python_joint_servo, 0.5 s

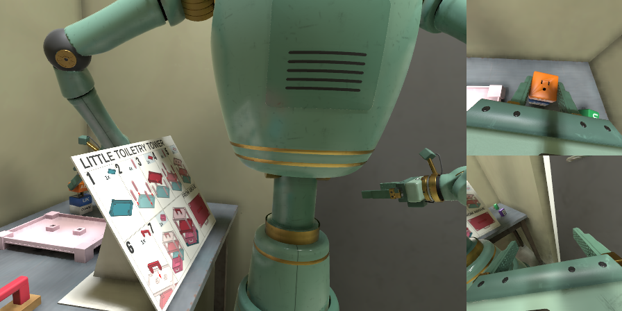R joints -53 21 8 98 -61 58 -151, 146 -257 141, 71 65 -28, 68 -73 3, 110. L joints -19 66 -34 87 11 -68 -30, 226 643 95, 26 72 -65, 94 -35 -1, 48. Torso joints 507. Base. Camera -631 124 346, 99 3 -16, 4 -100 4
right.servo_j([-0.924, 0.370, 0.144, 1.716, -1.067, 1.010, -2.638])
right.gripper.move(0.110)
left.servo_j([-0.323, 1.143, -0.585, 1.517, 0.189, -1.184, -0.517])
left.gripper.move(0.048)
torso.move(0.507)
base.move(0.000, 0.000, 0.000)

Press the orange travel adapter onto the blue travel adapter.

right.servo_j([-0.924, 0.369, 0.143, 1.718, -1.068, 1.007, -2.636])
left.servo_j([-0.293, 1.102, -0.601, 1.459, 0.153, -1.152, -0.532])
left.gripper.move(0.038)
